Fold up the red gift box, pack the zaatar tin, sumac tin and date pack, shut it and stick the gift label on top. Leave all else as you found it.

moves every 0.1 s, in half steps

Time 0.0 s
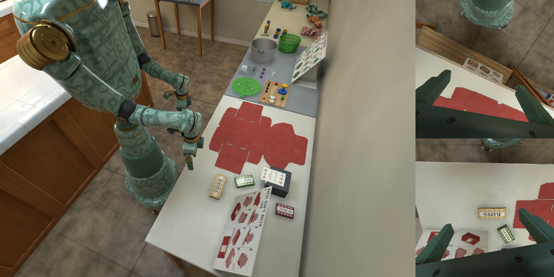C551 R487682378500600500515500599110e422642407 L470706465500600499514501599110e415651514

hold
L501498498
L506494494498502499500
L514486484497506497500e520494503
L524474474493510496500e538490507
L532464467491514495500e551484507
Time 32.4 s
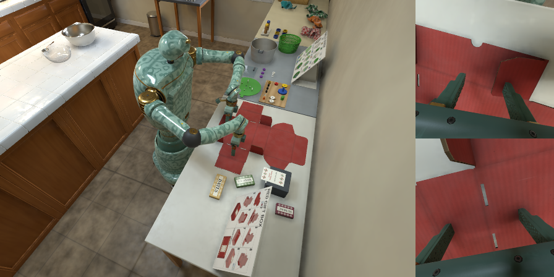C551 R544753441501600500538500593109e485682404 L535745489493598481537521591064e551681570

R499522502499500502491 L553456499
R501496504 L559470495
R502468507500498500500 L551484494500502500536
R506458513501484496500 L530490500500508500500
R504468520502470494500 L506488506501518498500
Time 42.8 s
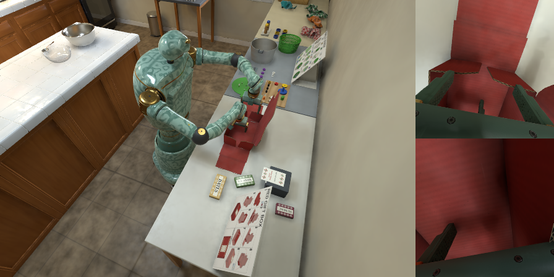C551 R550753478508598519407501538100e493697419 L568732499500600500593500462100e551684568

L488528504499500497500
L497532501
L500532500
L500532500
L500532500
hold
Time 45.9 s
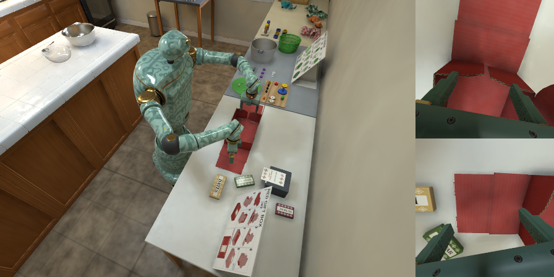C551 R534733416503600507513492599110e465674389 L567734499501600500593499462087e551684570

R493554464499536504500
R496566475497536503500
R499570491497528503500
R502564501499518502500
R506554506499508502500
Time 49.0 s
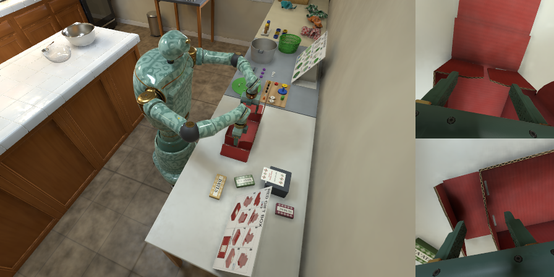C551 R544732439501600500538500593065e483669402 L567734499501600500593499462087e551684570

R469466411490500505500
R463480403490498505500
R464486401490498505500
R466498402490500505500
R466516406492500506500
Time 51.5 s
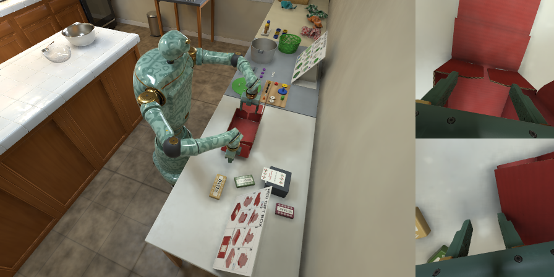C551 R535743418505599512537487592043e465678389 L567734499501600500593499462087e551684570

R529456565524500491500
R531468570522500491500
R530478567522500493500
R528486560520500492500
R527494558515502494500
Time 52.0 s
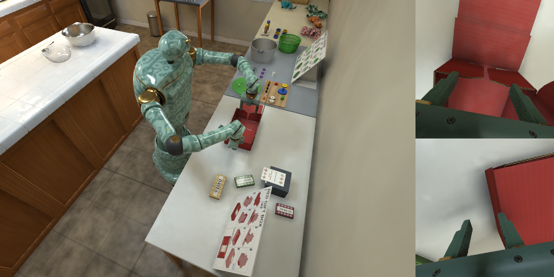C551 R542733434512594531535466588045e468678390 L567734499501600500593499462086e551685570

R526500555510502497500
R522510552498500499500
R519520549489500501500
R511532537476502502497
R497536520468504502490
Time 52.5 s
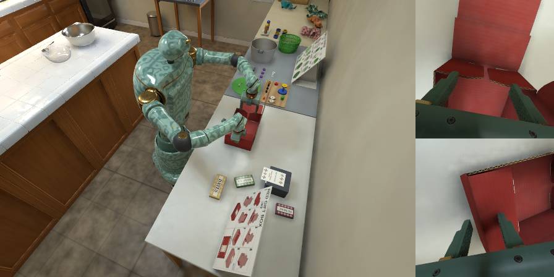C551 R546736446514595527535470589042e476678396 L567734499501600500593499462087e551684570

R487540506463504496500
R481542500463502492490
R479540495466502488500
R477538494472502488491e503492503
R478538490480500491500 L501524503
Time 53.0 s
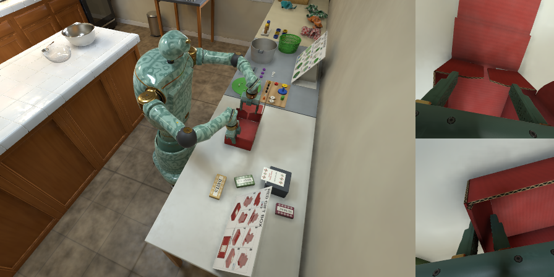C551 R542744446522597497537495593018e480675399 L567734499501600500593499462087e551685570

R480538491487500495482 L501518503
R489524488 L501514503
L502510501
hold
R492520493 L501510498
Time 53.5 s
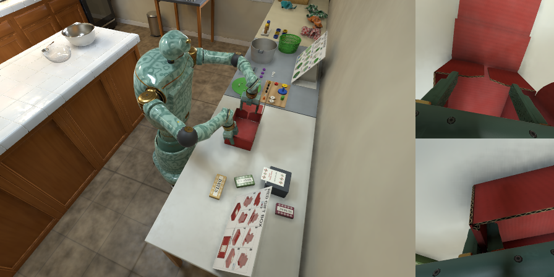C551 R540747446525596490537500593008e480675399 L567734500501600500593499462087e551684570

hold
hold
R492530493501500503507
R492542493
R494546492500500500507
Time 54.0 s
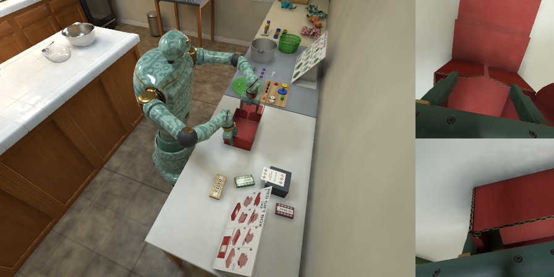C551 R539749446525596490537500593009e480676399 L567733499501600500593499462088e551684570

R498544495
R498534495
R498532495
R499530496500500500507
R500528494
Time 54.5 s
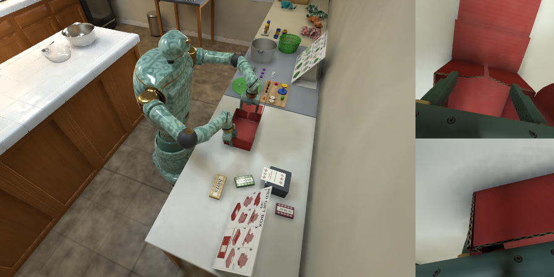C551 R539752446524597491537499593010e480678399 L567734499501600500593499462088e551684570

hold
L503504499499500502522
R500524494 L503480503
L504456506501496503500
L509456511500482500500
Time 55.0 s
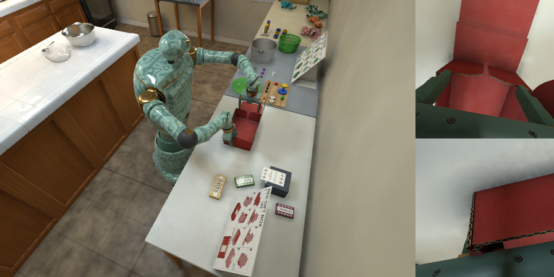C551 R539752446524597491537499593009e480678399 L567729500500600500593500463110e551681571

L510476520499470502500
L512494527499464502500
L513498530499462502500
L513500530499462502500
L512500532499464504500
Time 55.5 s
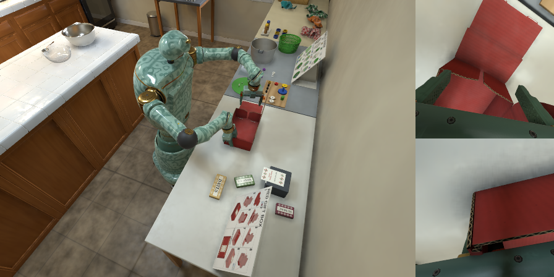C551 R539752446524597491537499593009e480678399 L570726508499600499600501494110e551677578

L513500530499464504500
L513500530499462502500
L513502530499462502500
L513504530499464502500
R502522494 L514506528499464502500
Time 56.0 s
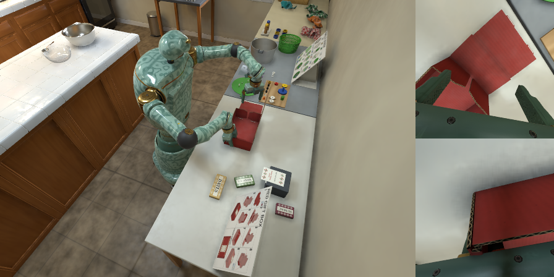C551 R539752446524597491537499593009e480678399 L573726516498600497596503528110e550675586

L512510527501462503500
L512514525499462502500
L514516526499462502500
L515518524499464502500
L513520523499464502500
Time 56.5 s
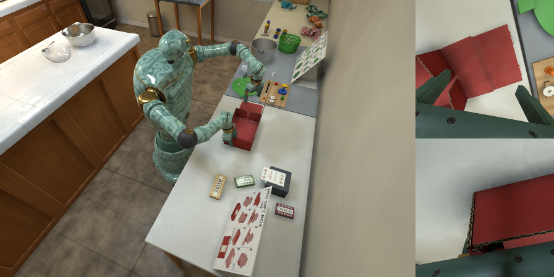C551 R539752446524597491537499593009e480678399 L576729523498600496581505558110e548676592

L512522521499462502500
L512524521499462502500
L513524517499462502500
L511528517499464502500
L509544516501464503500
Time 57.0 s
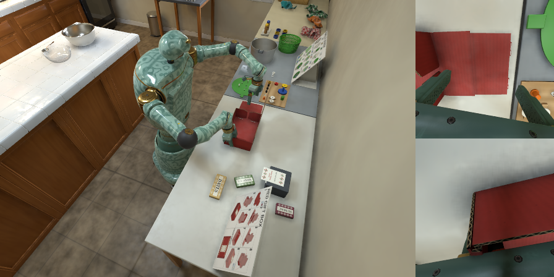C551 R539752446524597491537499593010e480678399 L579735529498600494556506582110e547677596

L508562513502466501500
L504568506502472501500
L501566498502480501500
L499554491
L498542487
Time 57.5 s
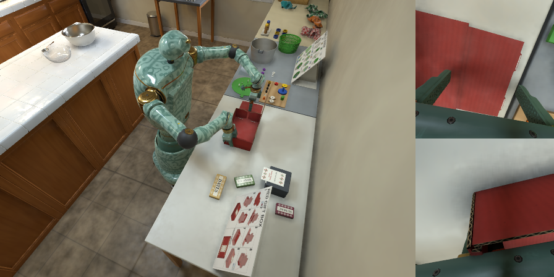C551 R539752446523597491537499593009e480678399 L579751530498600495537505593110e547684595

L496522482501500498500
L493508478
R502522494 L493506478
hold
hold
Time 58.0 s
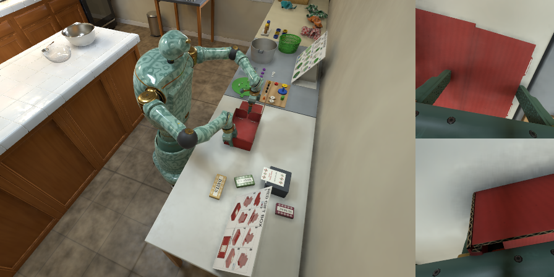C551 R539752446523597491537500593009e480678399 L578753527499600497536503593110e547685592

L497496490
L496486488
L494474485
L492466480
L490456473
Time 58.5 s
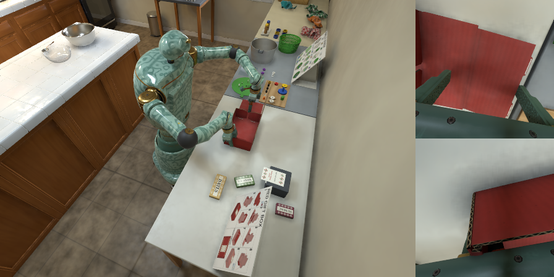C551 R539752445523597491537500593010e480678399 L578748526499600497537503593110e548683593

L485450463
L479450444
L472456427
L466474408
L466494406
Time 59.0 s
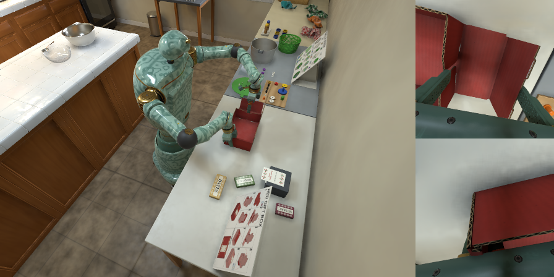C551 R539752445523597491537500593010e480678399 L572737511499600497537503593110e550676583

L467514411
L470528420
L477540437
L486534459
L499498491500500500500
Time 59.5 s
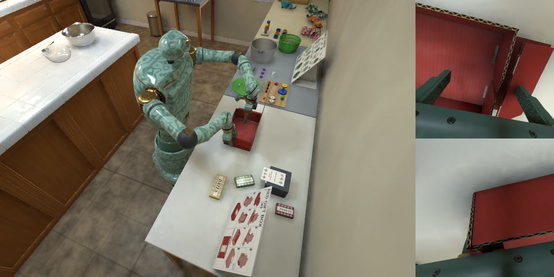C551 R539752445523597491537500593009e480678399 L566744496498600496537504593110e551680568

L507460515503500499460
L517432537505500498460
L522428552510498497460
L531442572510498497468
L536464588510500497500
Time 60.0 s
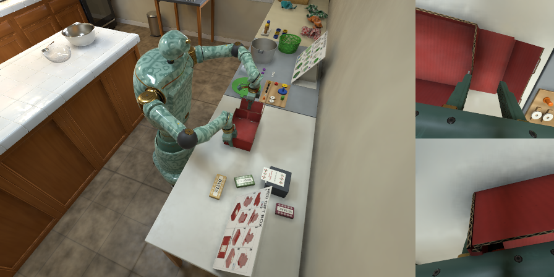C551 R539752445523597491537500593009e480678399 L571728509502600502536497593045e551670576

L539480598511500498500
L539486598511500498500
L539498598511500498500
L537516595510500497500
L531546576504498501500
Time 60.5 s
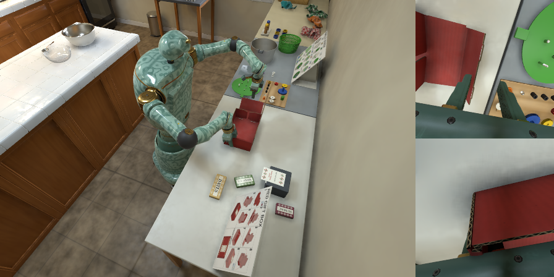C551 R539752445523597491537500593009e480678399 L581728534504599510536489593045e547669592

L521570549495498502500
L509584516488500504500
L499582491483500507500
L492576474483500507500
L488570466485500506500
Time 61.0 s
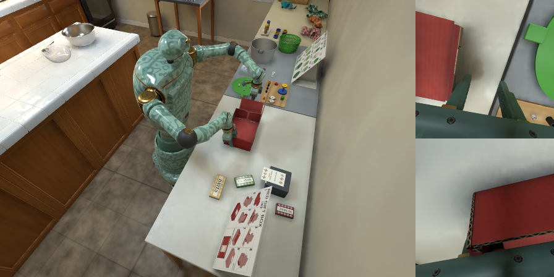C551 R539752445523597491537500593009e480678399 L581748535499600497536503593045e545681599

L491558465490500503500
L491524470
L490508473497500501500
L492504474
hold
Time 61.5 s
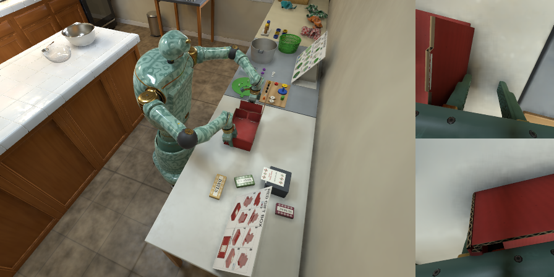C551 R539752445523597491537500593009e480678399 L579753529497600494536506593044e547685595

hold
L500502494
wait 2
L499492491
L498478489497500501500
L494460481493500502500
L491450471488500504500
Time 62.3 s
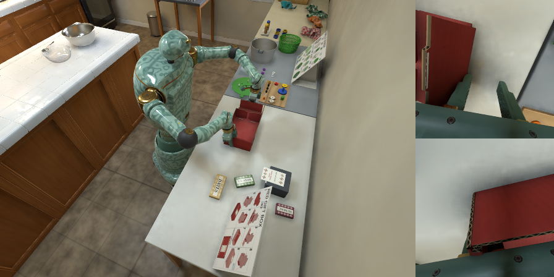C551 R539752445523597491537500593009e480678399 L578749528497600493535508593043e547683595

L485444457483500507500
L479446442478500509500
L473458430476500509500
L473472425478502509500
L475482430480502510500
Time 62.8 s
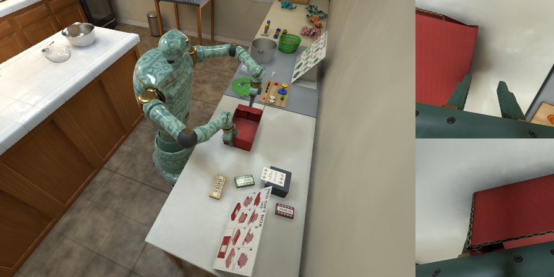C551 R539752445523597491537500593009e480678399 L574735515491597475534526590044e547680594

L477490437480500508500
L478496440485500506500
L480500440490500503500
L481508443501500498500
L478522446511500493500
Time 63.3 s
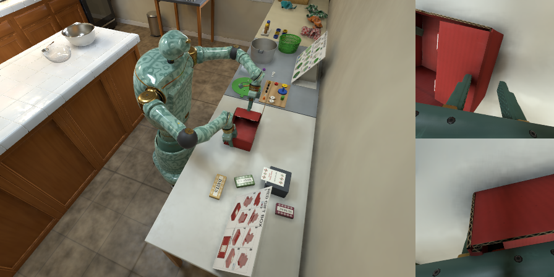C551 R539752445523597491537500593010e480678399 L568733501488593466533537587045e549682587

L484532467520498486500
L487534489524496479490
L485538506524496472500
L483540513521496469487
L484542516517498470500
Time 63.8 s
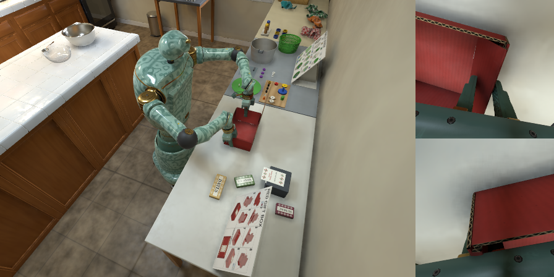C551 R539752445523597491537500593009e480678399 L564741498509598484535511593026e551679578

L482544515511498474490
R503514497 L487544519508498482491
R503508497 L488544517505500491491
R503506497 L497528514503500497482
hold
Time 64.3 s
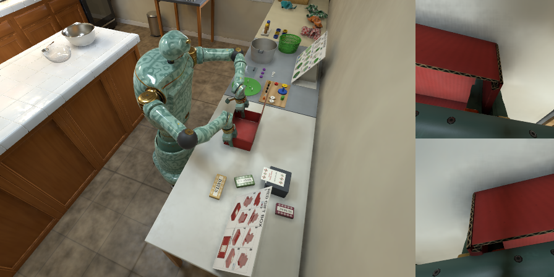C551 R539752445523597492536500593010e480678399 L562747502526596490536500593008e551680578

L496518505
hold
hold
L496528505501500503507
L496540505
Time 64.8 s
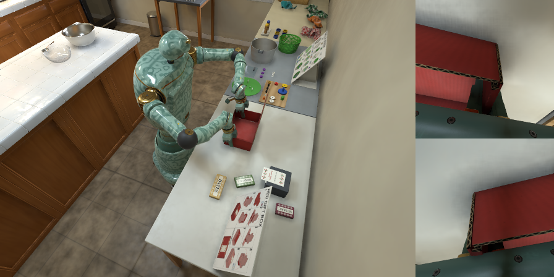C551 R539752445523597492536499593009e480678399 L562748502525596490536500593009e551680578

L496548505501500503507
L499544504
L501538504
R503506497
L503530503501500498507
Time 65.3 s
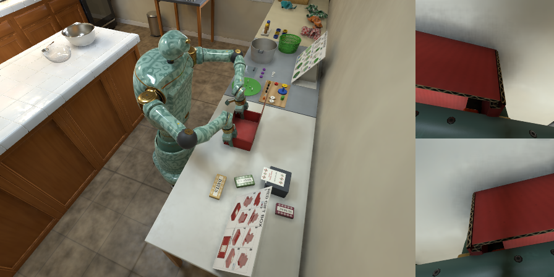C551 R539752445523597492536499593009e480678399 L561752502523597491536500593009e551683578

L503528503
hold
hold
R503504497499502497490 L503514503499500497490
R503500497499502497531 L503502503499500497531
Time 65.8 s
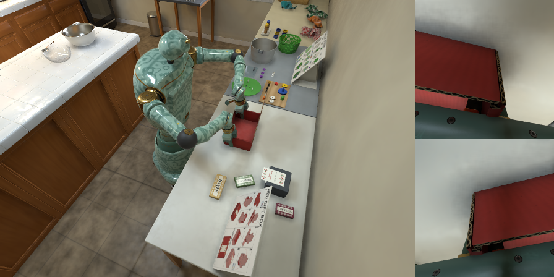C551 R539752445523597492536499593009e480678399 L561752502523597491536500593009e551683578

R503498497 L503498503
R501492496 L501490503501500498500
R499472497500500500500 L499470502502500501500e501474498
R498444499501500504500 L497442501501500504500e501456504
R493418502502500507500 L493416502502500507500
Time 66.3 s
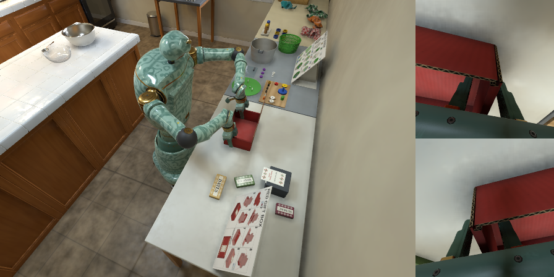C551 R539746445523597491537500593040e479674398 L561745502522597492536500593040e551677578

R492406499503498510540 L491404508503502510540
R496412480503494510540 L487406521506508508540
R503430454503488510540 L480416540506516506540
R508460427502482507530 L475428561506526502530
R512486409502476507500 L472436575506532500500
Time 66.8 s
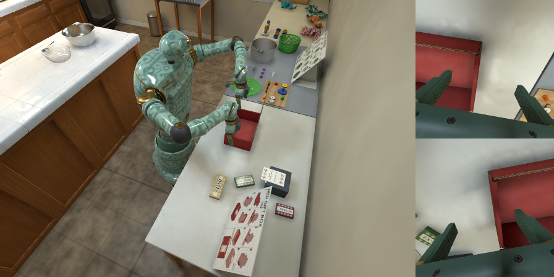C551 R539726436516599495529500596104e473664395 L557723510517598493546498589110e548664587

R513510401500472506500 L468442582507536498500
R515520400501472504500 L468442582507536498500
R517528400499474504500 L470444581509536499500
R518530403499476504500 L472448575508534501500
R520532405499476504500 L477460560506526500500
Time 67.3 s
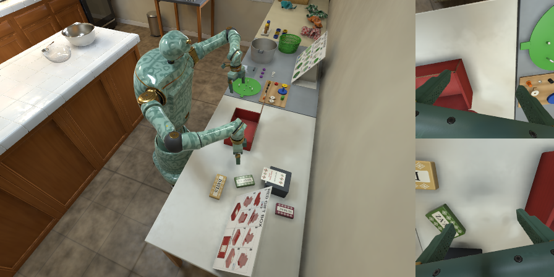C551 R543731410512599500505500600104e467672390 L549708531517598493571493570110e539659607

R521532406499478502500 L483472543504518499500
R521532406499480502500 L492484523
R522532410499480502500 L497494509502504501500
R519526424499484502500
R514520446497488501500
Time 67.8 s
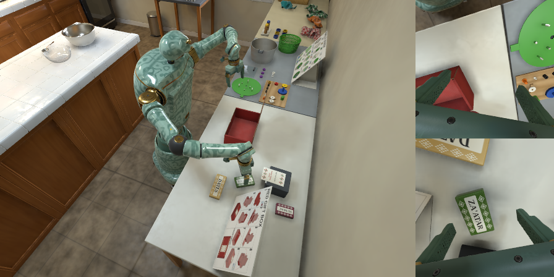C551 R548739387509600503486499599104e471680393 L547704537517598493577491563110e536659612

R508510471
hold
hold
hold
hold
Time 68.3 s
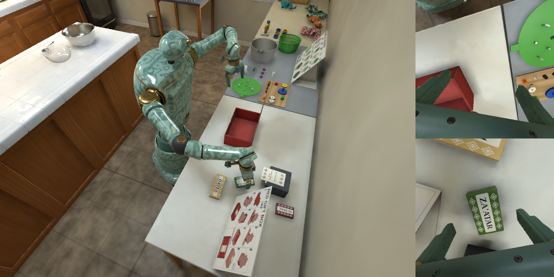C551 R549741383509600502484500599104e473681394 L547704537517598494577491563110e536658612

hold
hold
L496500501
hold
hold
hold
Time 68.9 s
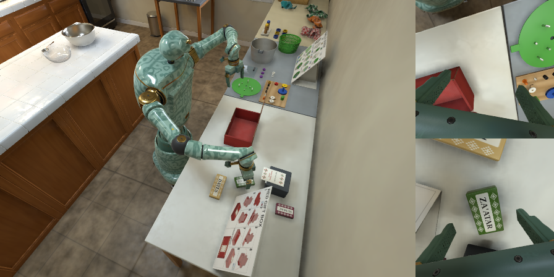C551 R549741383509600501484500599104e473681394 L547704537516598494577491563110e536658612

R505526504
R508550507
R506556506
R503544503
R501524503
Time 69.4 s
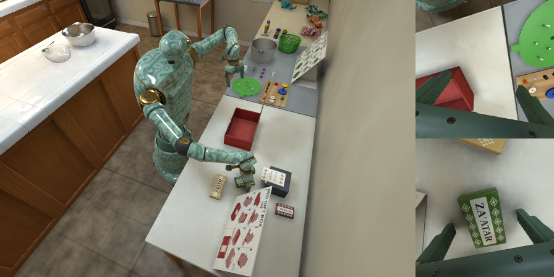C551 R551752384509600502484500599104e475686396 L547704537516598494577491563110e536658612

R499508502
hold
R498500499500500500460
R498498499500500500460
R500498500500500500463
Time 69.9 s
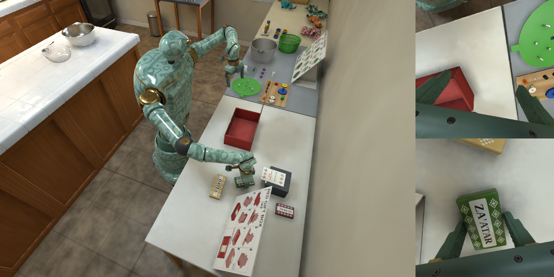C551 R551752384509600502484500599057e475687396 L547704537516598494577491563110e536658612

hold
hold
R497498501
hold
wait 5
R499496502
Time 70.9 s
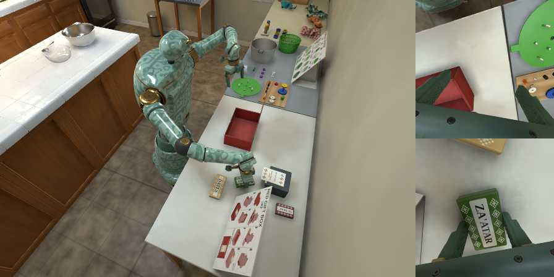C551 R551752384509600502484500599057e475687396 L547704537516598494577491563110e536658612

hold
hold
hold
R497470503
R495444515500502500500e487464487
R485438545500506500500
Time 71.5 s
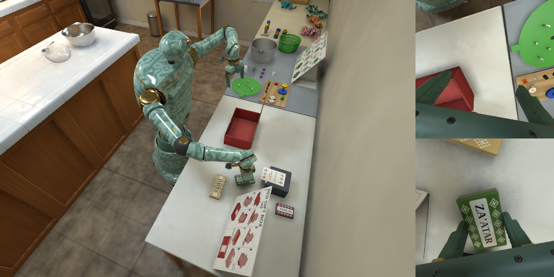C551 R550746386509600501484500599057e474683395 L547704537516598494577491563110e536659612

R472450575500510500500
R467458590502514501500
R466460594502516501500
R468460595501516503500
R472460594501518503500
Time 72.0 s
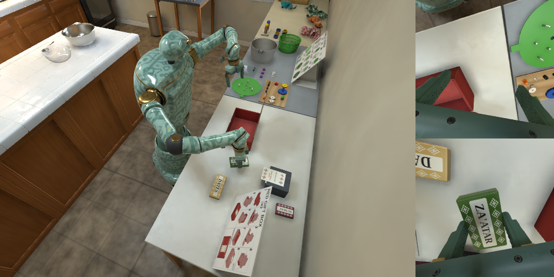C551 R543735407510600500497501600057e468675390 L547704537516598494577491563110e536659612

R480458595502522501500
R490458598502524501500
R504462599502526501500
R517468599499526502500
R528478598500524500500
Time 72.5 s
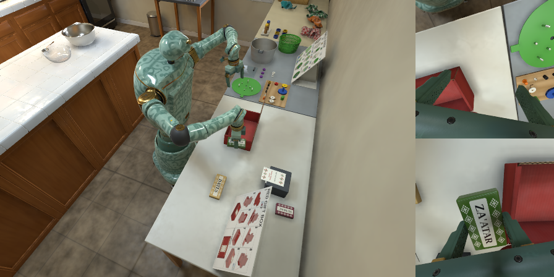C551 R542725432509600498519500598057e476665397 L547704537516598494577491563110e536659612

R534486600500520500500
R534496600501518498500
R533500596501516498500
R526502579501512498500
R519502557501508498500
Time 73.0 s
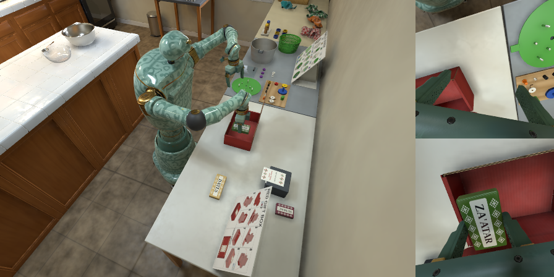C551 R551724457508600497534500594057e490661413 L547704537516598494577491563110e536659612

R509502530
hold
hold
hold
R499526502
